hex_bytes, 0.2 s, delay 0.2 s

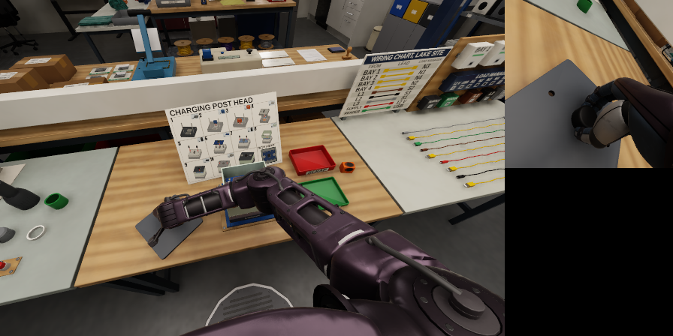R -293 623 252, 0 100 0, -81 0 59, 25, tips 13 23 104, 21 62 105, 5 61 105, -8 34 53, -17 33 48. Base. Head -13 52. Camera 643, 0 78 62, 100 0 0

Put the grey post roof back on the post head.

7D77E961E80D802883DED8008008008008008008008008008017FE7F17FC8007F3800800800800800
